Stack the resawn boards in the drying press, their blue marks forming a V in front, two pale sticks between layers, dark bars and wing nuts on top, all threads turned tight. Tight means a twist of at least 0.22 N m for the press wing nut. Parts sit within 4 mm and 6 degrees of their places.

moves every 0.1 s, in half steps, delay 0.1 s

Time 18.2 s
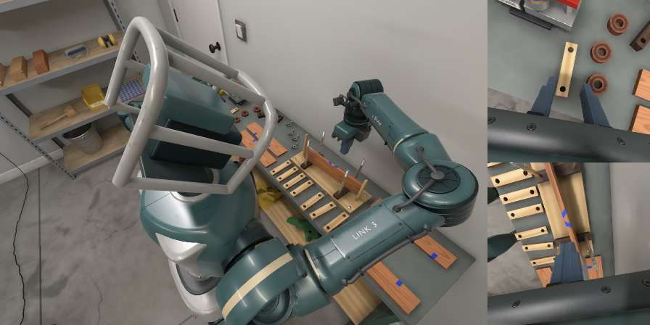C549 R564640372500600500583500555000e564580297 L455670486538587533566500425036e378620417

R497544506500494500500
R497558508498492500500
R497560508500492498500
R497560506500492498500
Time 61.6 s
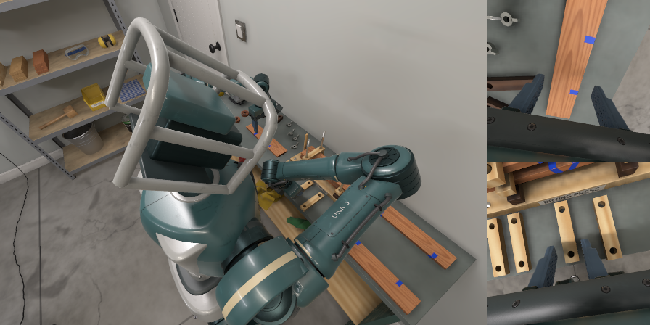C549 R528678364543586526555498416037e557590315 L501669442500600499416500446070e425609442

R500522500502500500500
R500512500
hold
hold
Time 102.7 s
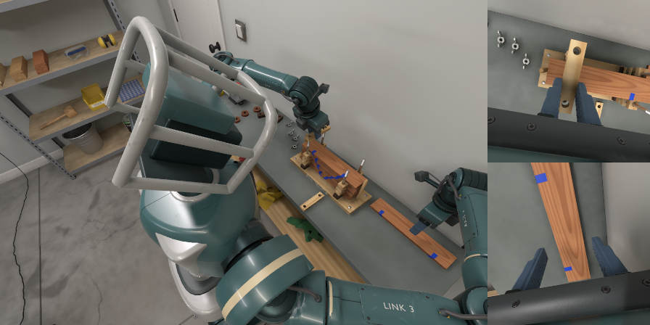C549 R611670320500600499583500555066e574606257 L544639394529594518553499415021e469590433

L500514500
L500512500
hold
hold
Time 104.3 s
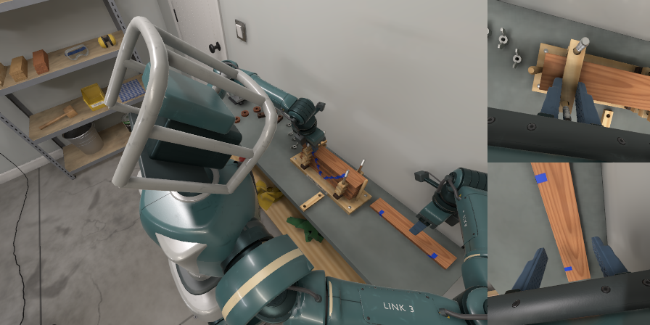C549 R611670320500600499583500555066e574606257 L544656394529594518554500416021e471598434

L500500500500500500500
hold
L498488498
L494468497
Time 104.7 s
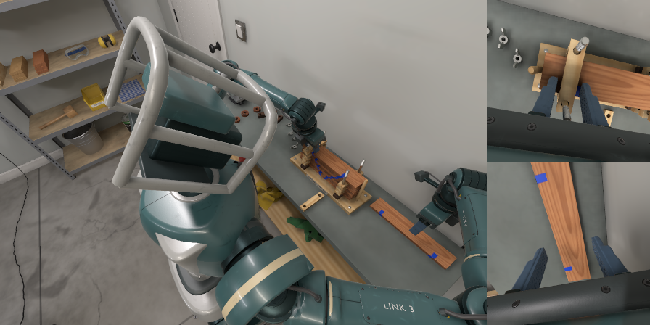C549 R611670320500600499583500555066e574606257 L544656394529594518554500416034e471598434

L489440491e492464497
L484416481e491452493
L485410465500500500503e501450486
L485420443
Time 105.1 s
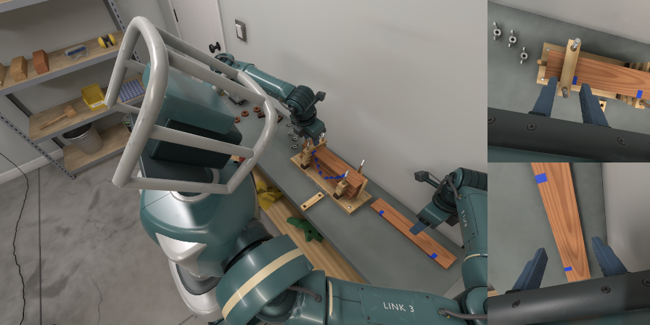C549 R611670320500600499583501555066e574606257 L541642391529594518554500416034e469591433

L487456425
L492504410500498500500
L494546410
L496572416
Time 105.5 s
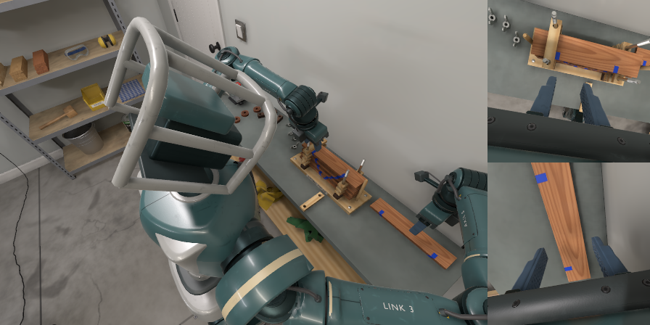C549 R611670320500600499583500555066e574606257 L538636375529594519554500416037e476584427

L495584428
L496590434498500500500
L496590440e553536461
L497590446
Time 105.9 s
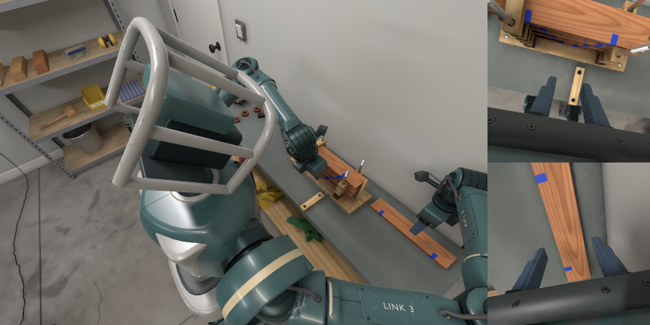C549 R611670320500600499583500555066e574606257 L537654360528594518555500416037e488590419

L496580454500498500500
L497564466
L498540480
L499516492
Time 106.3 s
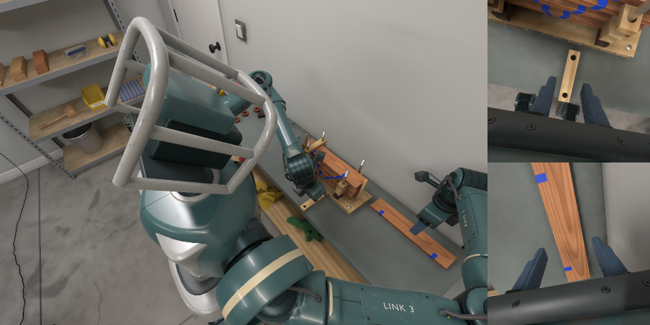C549 R611670320500600499583500555066e574606257 L536669351528594519555500417037e497598411

L500502498
hold
hold
L500522500
L502544500500502500500
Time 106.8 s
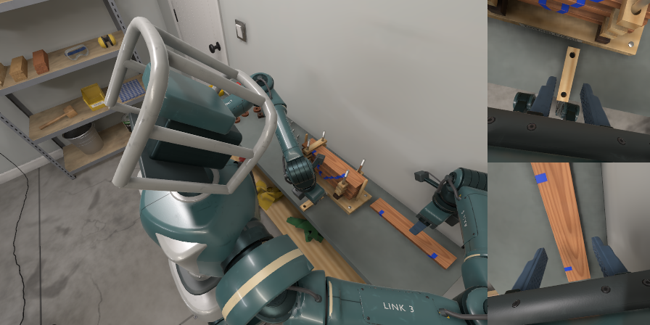C549 R611670320500600499583500555066e574606257 L536670351528594518555500417037e498599411

L500552500
L500546500
L500536500
L500524500
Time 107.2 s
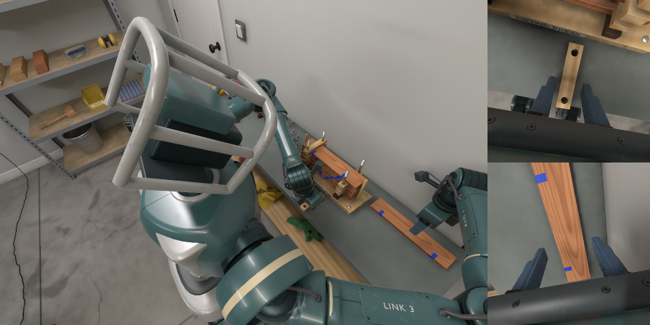C549 R611670320500600499583501555066e574606257 L536680351528594518555500416037e499605410

hold
L500502500
hold
L500500500500500498463
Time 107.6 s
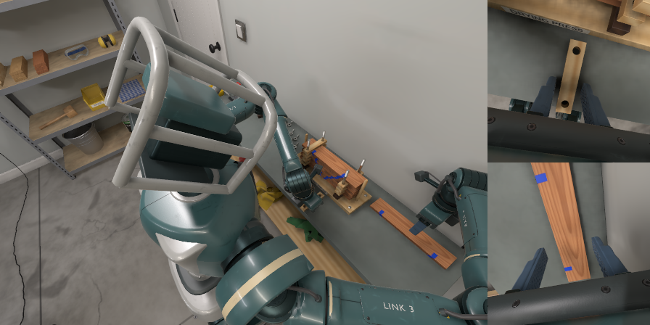C549 R611670320500600499583500555066e574606257 L536683351528594518555500416037e499607410

hold
hold
hold
hold
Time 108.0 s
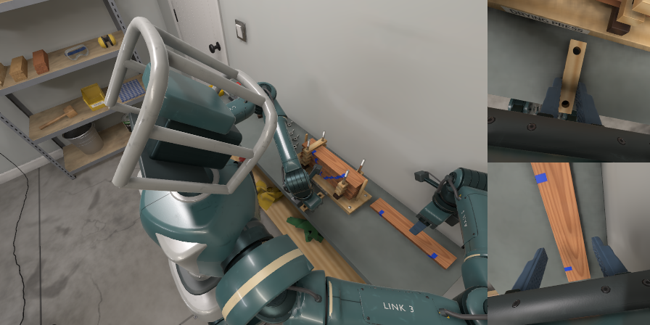C549 R611670320500600499583500555066e574606257 L536683351529594518555499416021e499607410

hold
L500490500
L500472500
L500450500e494464505
L500436500
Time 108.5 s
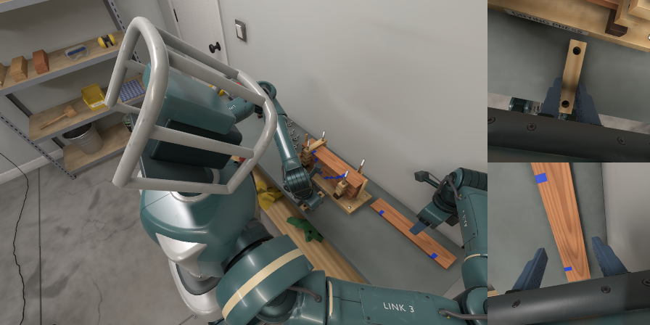C549 R611670320500600499583501555066e574606257 L536680351529594518555499416021e499606410

L500434500
L500444502
L500464502
L500484500
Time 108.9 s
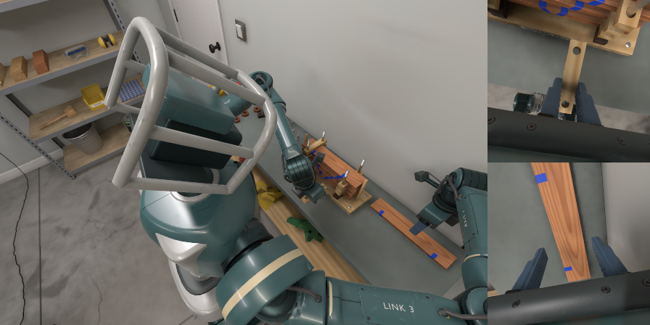C549 R611670320500600499583500555066e574606257 L536668351529594518555499416021e497598411

hold
hold
hold
L500480500
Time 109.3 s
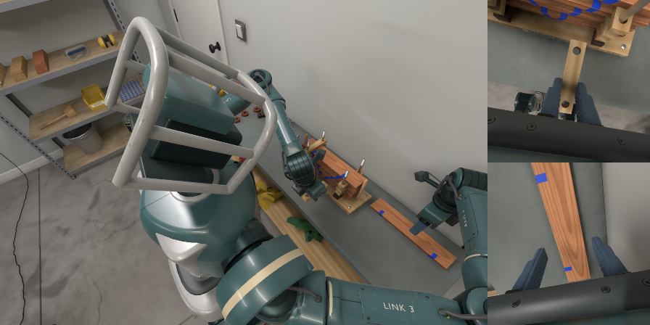C549 R611670320500600499583501555066e574606257 L536665351529594518555499416021e497597411

L500456500
L502430500
L502416500
L504404500
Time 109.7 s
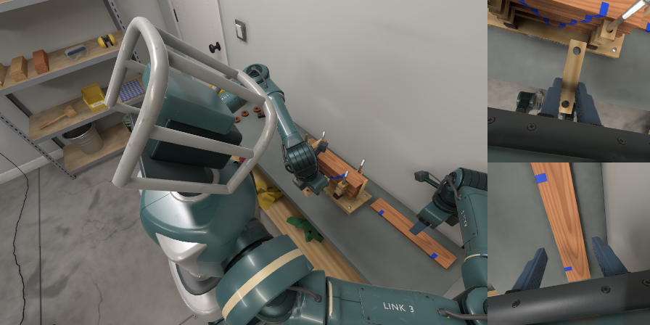C549 R611670320500600499583500555066e574606257 L536655351529594518555499416021e496592412

L510404499
L536424501500502502500
L565452504
L586476516
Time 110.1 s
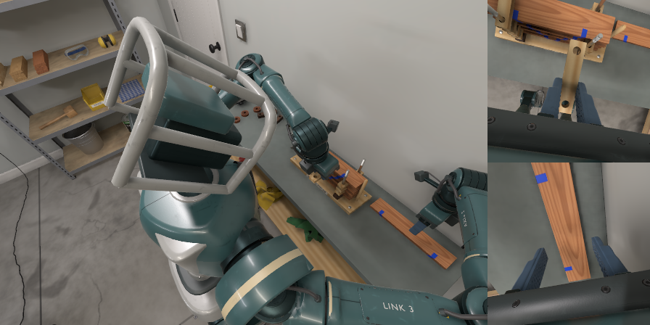C549 R611670320500600499583500555066e574606257 L541637351528594518554500416021e493584410

L593490527500502500500
L592500536
L584506534
L561520526
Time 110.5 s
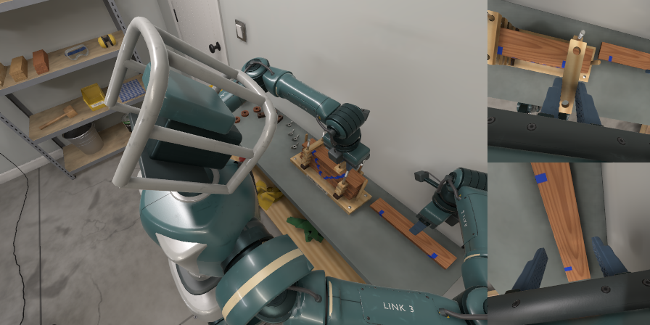C549 R611670320500600499583500555066e574606257 L560635356528595517553500415021e497585406

L536530515
L515524507
hold
hold
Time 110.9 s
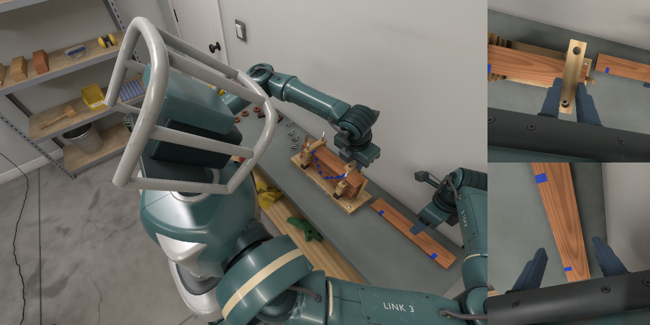C549 R611670320500600499583500555066e574606257 L567639359528594517553500415021e499589404

hold
L498500500502502498500
hold
L498502500
L500506500
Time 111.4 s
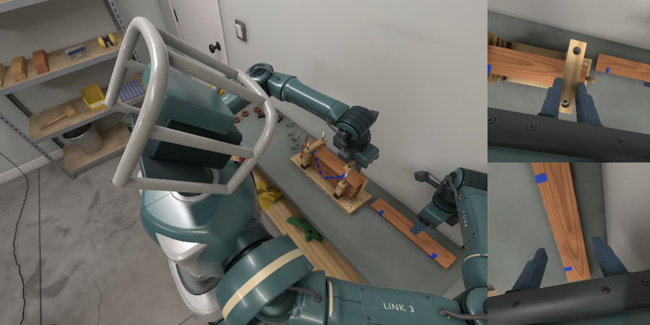C549 R611670320500600499583500555066e574606257 L566640359530594518552500415021e499589405

L500512500
L500514500
L500510498
L500504500
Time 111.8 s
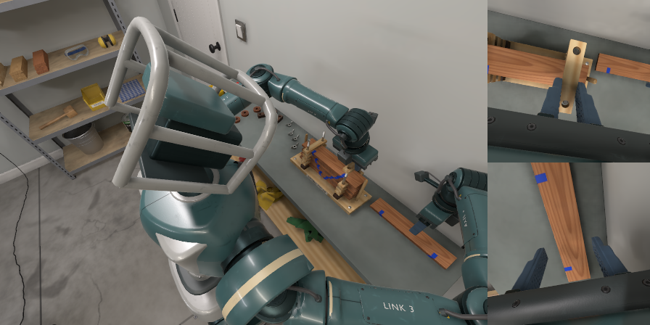C549 R611670320500600499583501555066e574606257 L567642359530594518552500415021e499590405

hold
hold
L500522500e502500498
L500544500e504512500
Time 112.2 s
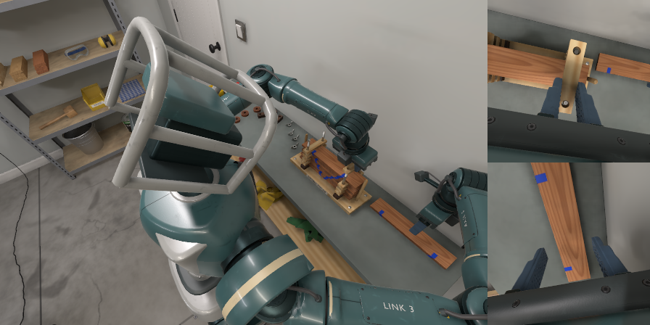C549 R611670320500600499583500555066e574606257 L567642359530594518552500415021e499590405

L500556498500498500500
L500556500
L500544500
L500528500
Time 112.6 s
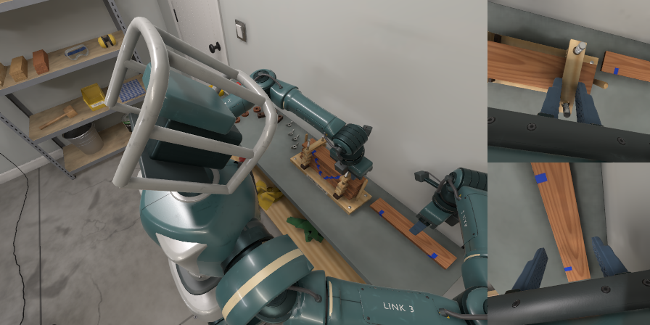C549 R611670320500600499583501555066e574606257 L566654359529594518553500415021e500594405

L498512498
hold
L500502500500500502500
hold
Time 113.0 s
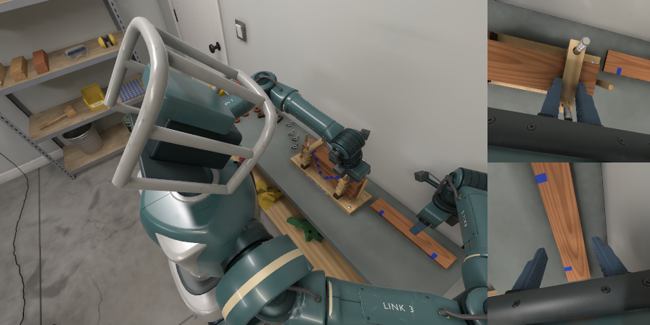C549 R611670320500600499583500555066e574606257 L566656358530594518553500415021e501596405

hold
R500518500 L500502500500500500513
R502534498 L500498500
R502548498 L498478504
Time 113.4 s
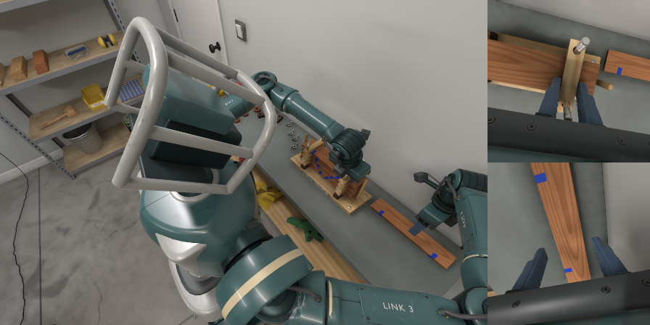C549 R611672320500600499583500555066e574606257 L566656358529594518553500415029e501596405

R500550498 L495452511
R498544498 L483432530500502500500
R500532500 L469424553502506498500
R500522502 L457438574502508498500
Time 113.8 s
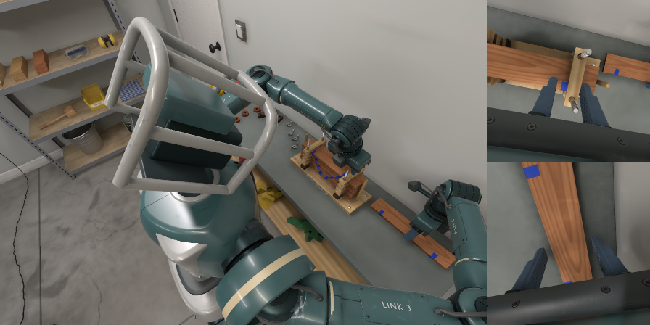C549 R611682319500600499583501555066e574611257 L564645363530594518552500415034e498591408

R500516502500500500460 L448458589502508498500
R500510500500500500460 L445476598502506498500
R500504500500500500460 L443486600502506496500
R498498500500500500460 L443494598502508496500
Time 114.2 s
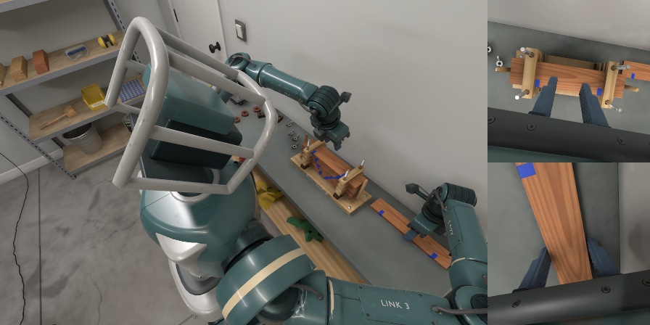C549 R611684320500600499583501555052e574612258 L554637382533593518548500412034e483588423

R500498500500500500490 L443498598502508498500
R500498500500500500490 L445504600502508498500
R500500500500500500490 L445508600502508498500e397520542
L443514598502508498500e395522534
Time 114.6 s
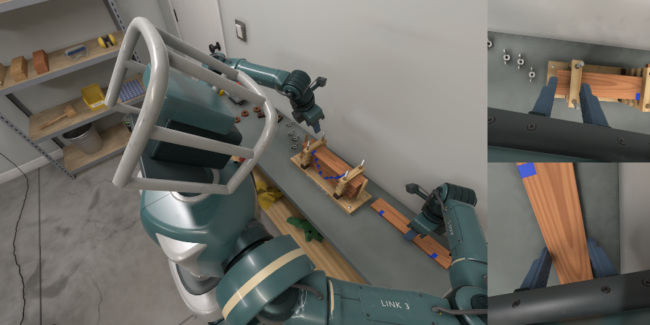C549 R611684320500600499583501555051e574612258 L542637403537591516542499409034e463591436

R500496500 L443516598502508496500e398526524
R500480500 L443522598502508496500e397534518
R500460500 L443526598502508498500e402530509
R500440500 L445528596502508498500
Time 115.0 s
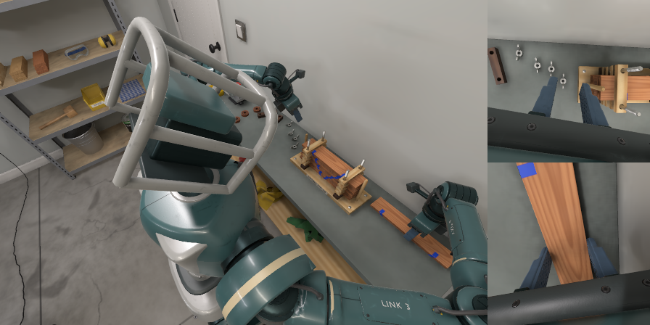C549 R611682320500600499583501555051e574612258 L531641424541590515536499407034e441597442

R502432500 L448532591502506498500
R502438500 L457530574502506498500
R500452500 L469524553502504498500
R500474500 L485512528
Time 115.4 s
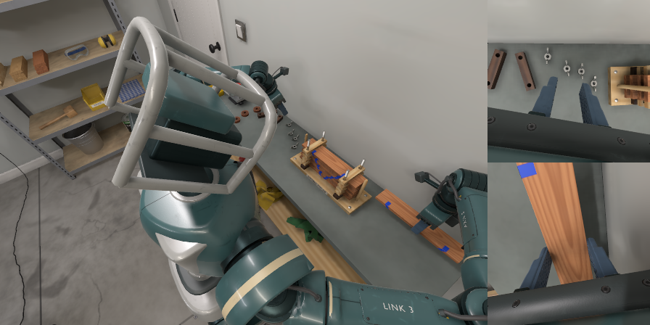C549 R611669320500600499583501555051e574607257 L521647442543589514532499405034e424603442

L495504509
R500500500
hold
R500494500 L498500502
R500476500 L492502517500502500500
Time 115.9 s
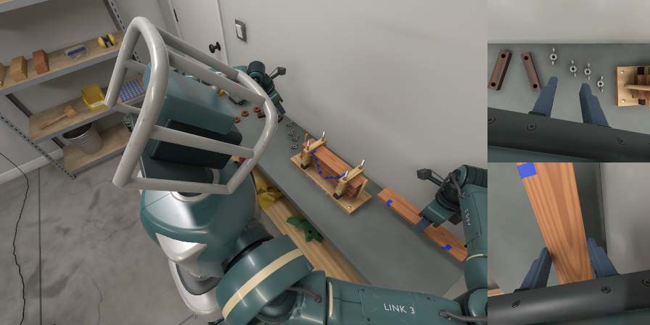C549 R611667320500600499583501555051e574605257 L520648444543589514532500405034e421604442

R498450502e498474500 L481506534500504498500
R493422509e496462502 L469514553502504498500
R484404518 L460522568502506498500
R467406533 L457530574502506496500
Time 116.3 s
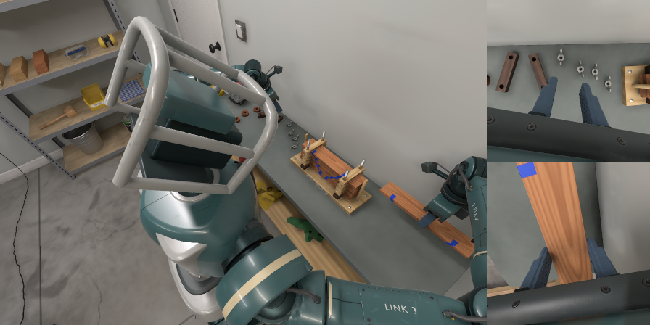C549 R611657320500600499583500555051e574601257 L517649451544589514530500404034e417605441

R453420551 L457538574500506496500
R438442566 L457544574502506498500
R429462577 L459550572502506498500
R423480580 L460552566502504498500
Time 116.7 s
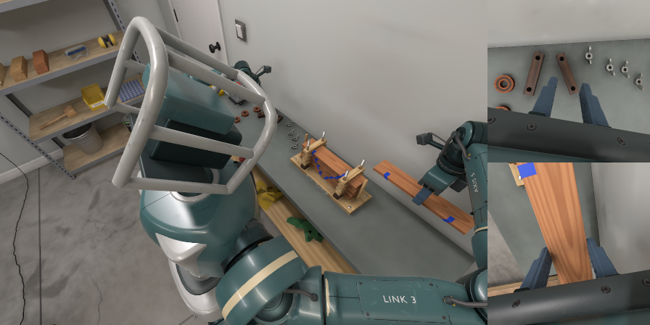C549 R602640331500600499584500555051e573594263 L508657467547587512525500403034e410608439

R421486582500500500500 L465550560502504498500
R421490582e490480567 L472542547502504498500
R419496582 L481532534
R421502582 L490518517
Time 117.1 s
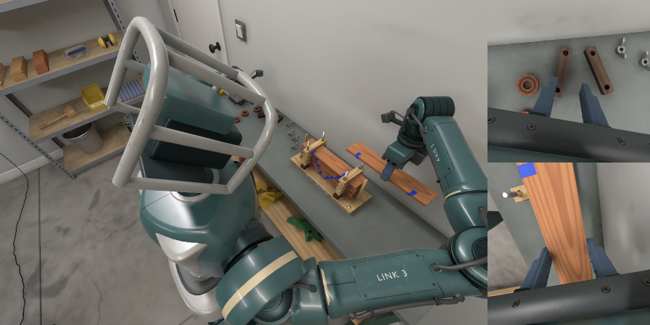C549 R586637348501600498584500555051e572590276 L501667479549586511522500402034e408610438

R421506582
R425508579
R429510575
R442510562
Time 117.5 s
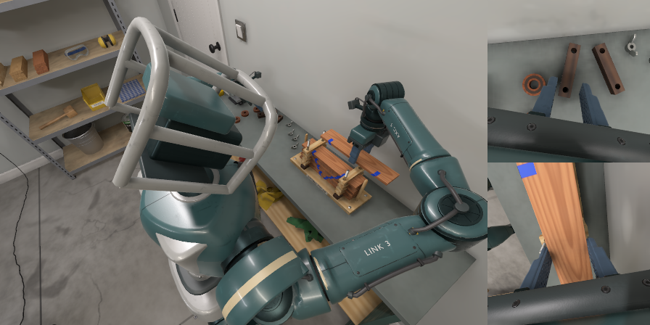C549 R570638366501600499584500555051e569589292 L500670481549586511522500402034e408611438

R458508544
R478504522
R493502507
hold
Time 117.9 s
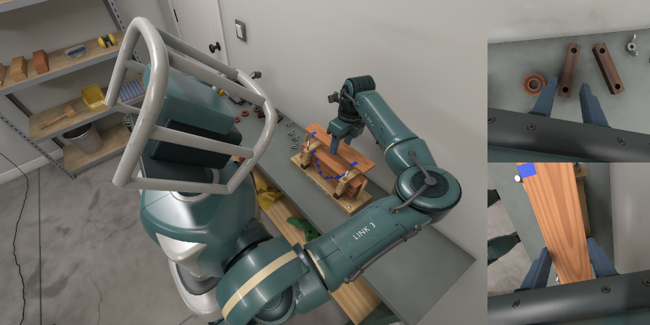C549 R561640376501600499584500555051e565589302 L500670481549586511522500402034e408611438

hold
R502506498
R502516498
R500530498
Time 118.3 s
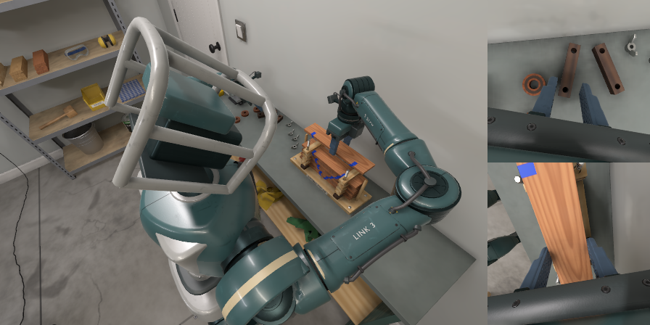C549 R561641376501600499584500555051e565590302 L500669481549586511522500402034e408611438

R500540500
R500548500
R500550500
R500542500
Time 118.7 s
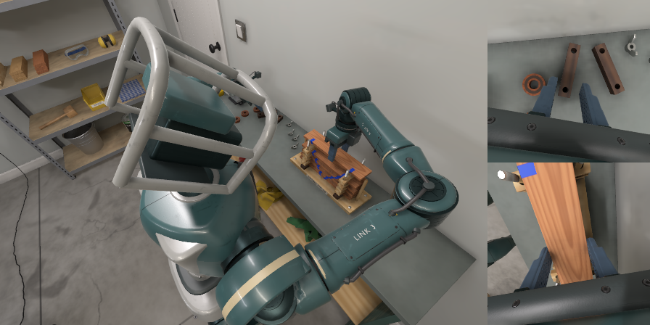C549 R561649376501600499584500555051e566593302 L500669481549586511522500402034e408611438

R500526500
hold
R500502500
hold
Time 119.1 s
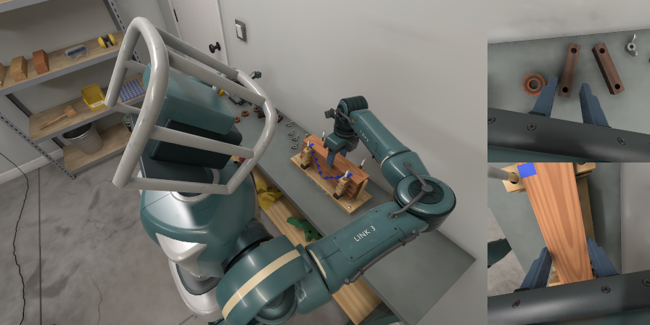C549 R561654376501600499584500555051e567597302 L500669481549586511522500402034e408611438

hold
R500500500500500500513 L502522500498502500500
R500496500 L504542500
R500478500 L504552500500502500500
R504454496500504500500 L502546500
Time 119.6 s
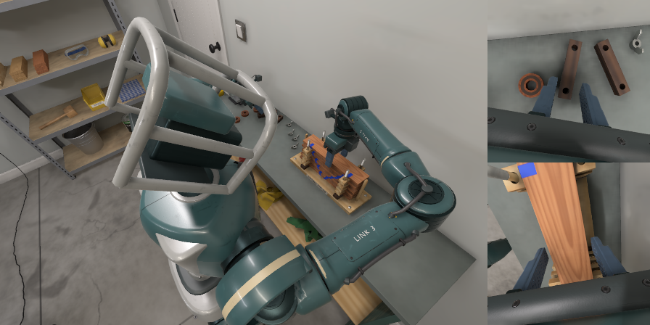C549 R561654376501600499584500555064e567597302 L501675481549587510521499402034e409611439

R510430483502512500500 L498536500
R521420468504522500500 L500522500500500500466
R535430446506536501500e516462432 L500510500
R547452425508548503500e523474407
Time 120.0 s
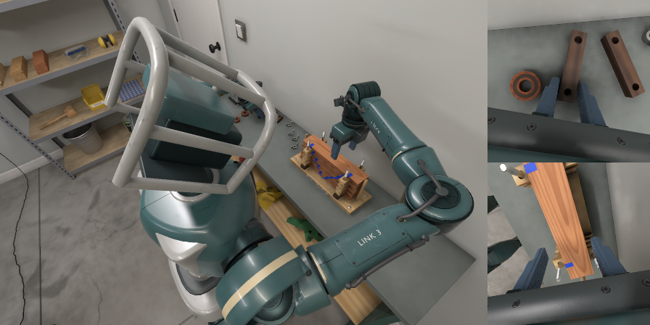C549 R564639371501600501589498545064e567590298 L501682481549586510521500402024e411613439

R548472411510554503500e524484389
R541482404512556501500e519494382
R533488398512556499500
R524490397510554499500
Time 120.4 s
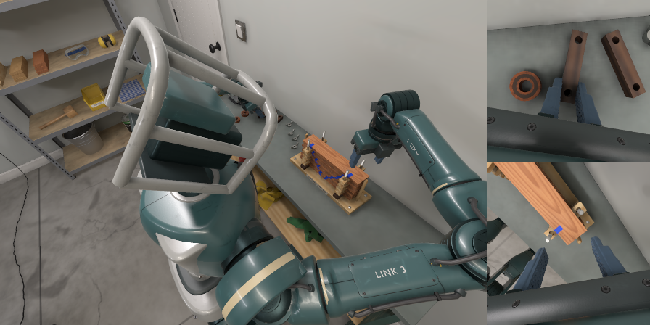C549 R573633352502599510600497507064e571586276 L501682481549586510521500402021e411613439

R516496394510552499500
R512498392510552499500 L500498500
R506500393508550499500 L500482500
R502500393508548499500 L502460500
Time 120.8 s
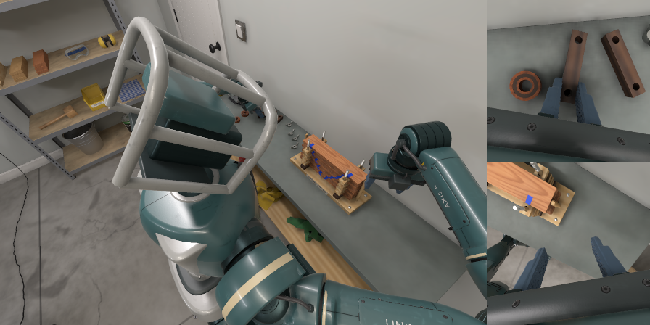C549 R575633329508598516595497468064e570589250 L501682481549587510521499402021e411613439

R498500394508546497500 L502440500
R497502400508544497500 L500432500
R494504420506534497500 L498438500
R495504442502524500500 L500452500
